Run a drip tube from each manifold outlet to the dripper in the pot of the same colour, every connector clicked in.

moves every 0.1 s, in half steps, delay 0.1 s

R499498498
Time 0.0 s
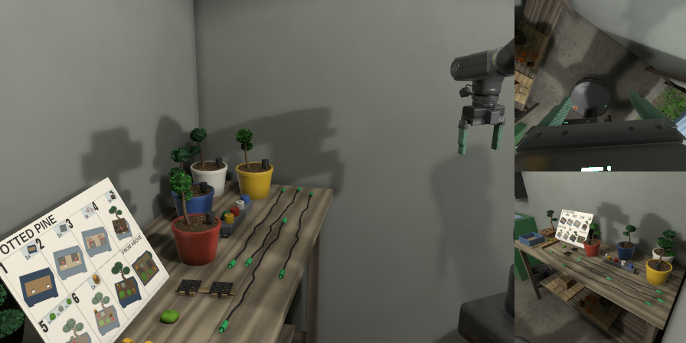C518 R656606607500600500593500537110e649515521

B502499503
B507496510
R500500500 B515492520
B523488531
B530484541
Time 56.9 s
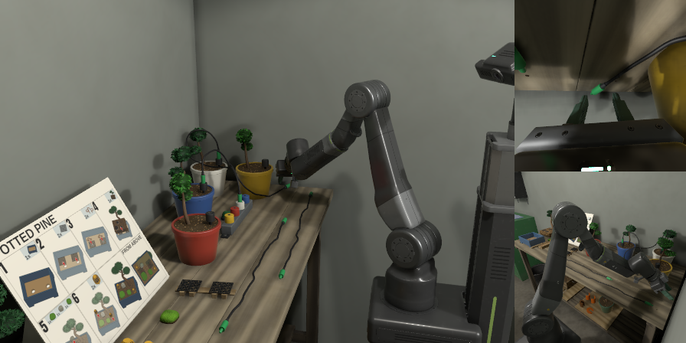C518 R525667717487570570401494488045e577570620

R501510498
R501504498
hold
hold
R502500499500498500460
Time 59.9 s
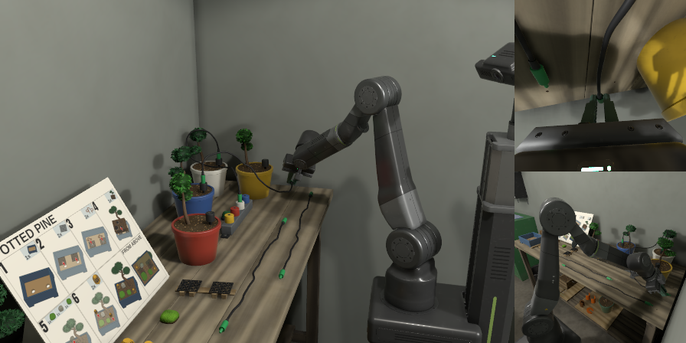C518 R529663709476579556405470502012e583566613

R491474440461526523500
R480474441460532518500
R472474441461534517500
R466476441461536515500
R461476442463536515500
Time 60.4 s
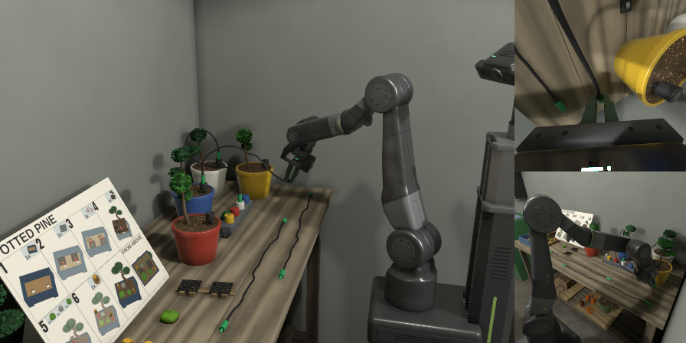C518 R525656693472590534418459540012e589563606

R459478444464534518500
R455476443463532521500
R451476442463530523500
R449478443464530526500
R447478443464532526500
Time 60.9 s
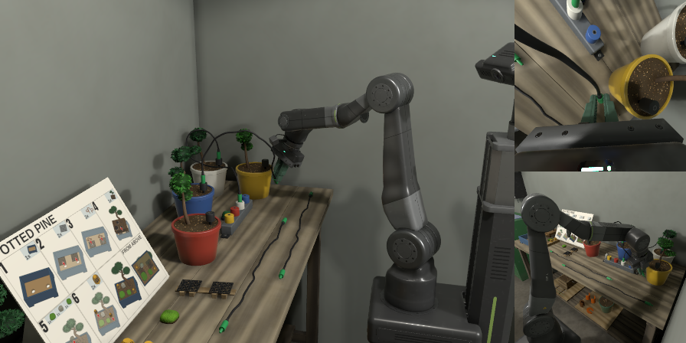C518 R512650678462591513443466575012e589563603

R444478444464532528500
R443478448463532530500
R444482454464532528500
R447486459464530526500
R452490469469526523500
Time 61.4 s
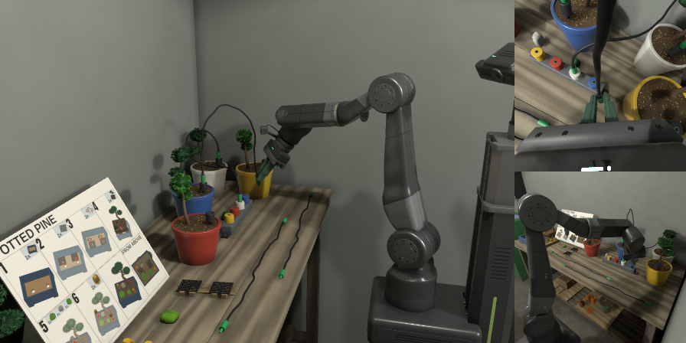C518 R497645664441581498476485596012e590562601

R462494478476520521500
R476498488484514514500
R487500495490510508500
R495500497
hold
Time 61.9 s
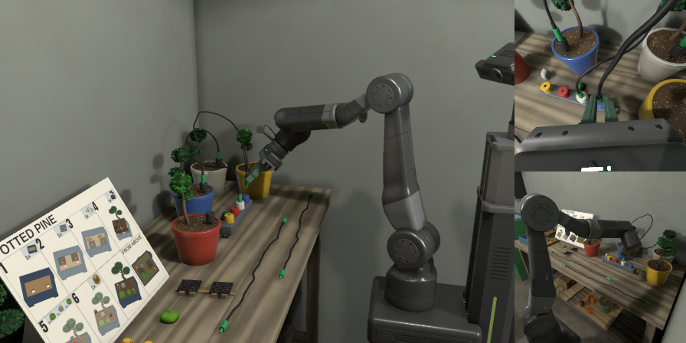C518 R489644660430571495492500600012e589563602

hold
hold
hold
hold
hold
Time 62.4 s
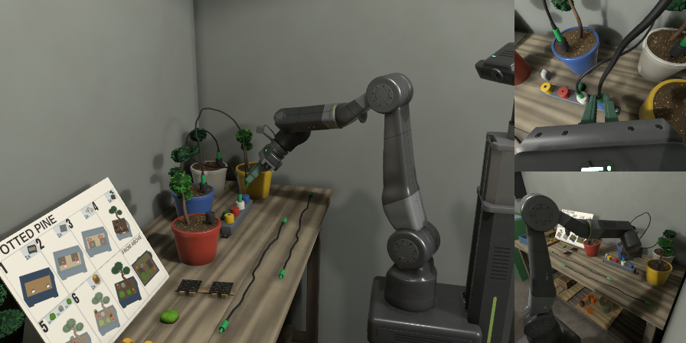C518 R489645660430571495492500600012e589563602

hold
hold
hold
hold
hold
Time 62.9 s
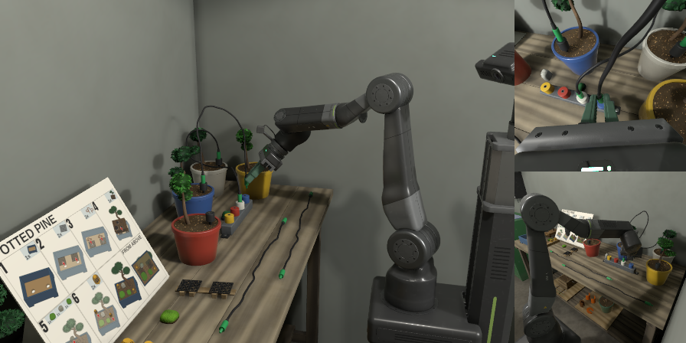C518 R489645660430571495492500600012e589563602

hold
hold
hold
hold
R498506499499500502500
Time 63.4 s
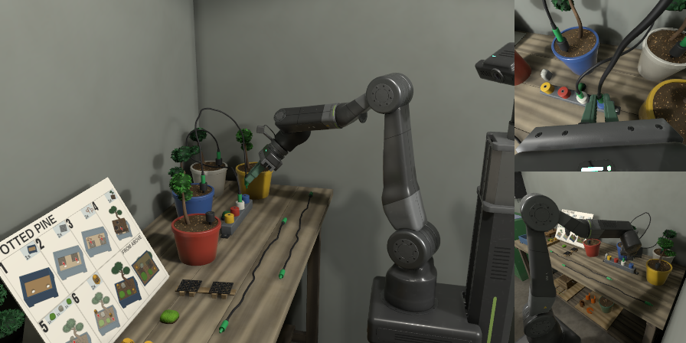C518 R489645660430571495492500600012e589563602

R496514501
R496522501
R496528501
R496528499
R498522499
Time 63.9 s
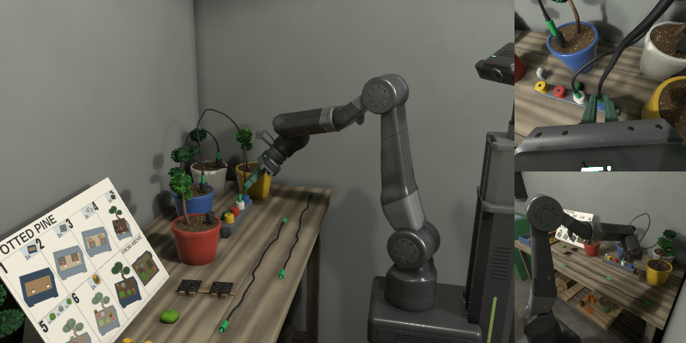C518 R488650660430571494492500600012e586563604

R501516498
R502512501
R502510501
R500510500501500498500
hold
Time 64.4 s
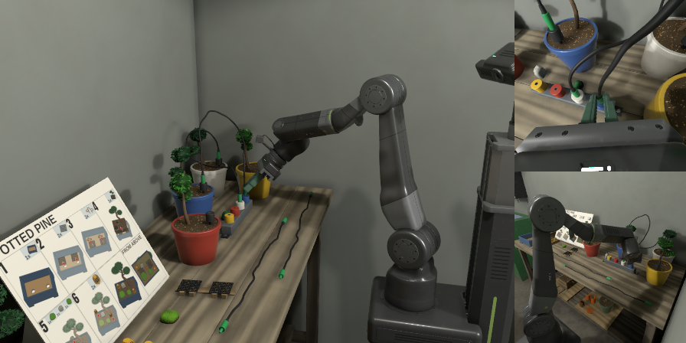C518 R487653660429570494492500600012e585564605

hold
R500508500
R500512500501500496500
R500520500502500494500
R500528500500500492500
R498536499501500490500
R498540499501500490500
R499540498501500490500
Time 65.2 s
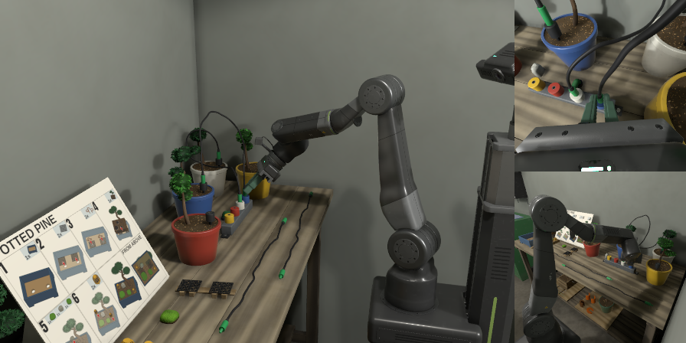C518 R487654660430571495492500600012e584564606

R499542498
R499544498499500487500
R499540498
R499524498498500493500
R501506498498500499500
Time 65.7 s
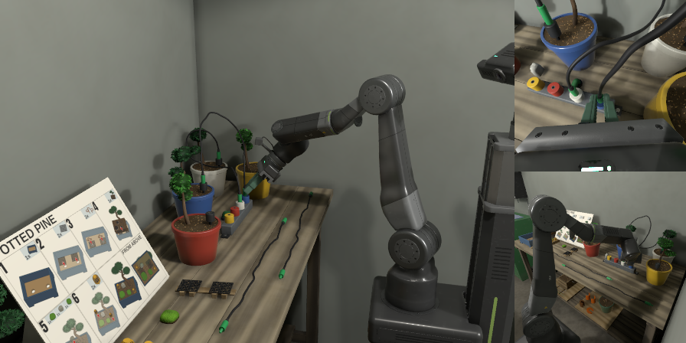C518 R487654660430571495492499600012e583564606

R501498498
R501494498498500501500
R501492498
hold
hold
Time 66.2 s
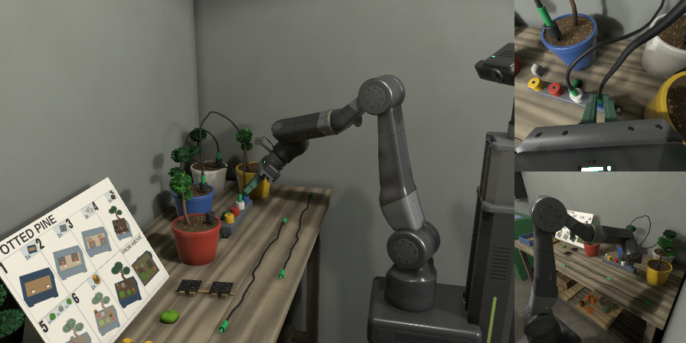C518 R487654661430571494492500600012e584564605

R502498499500500500500
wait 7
R501498498500500500510
hold
hold
hold
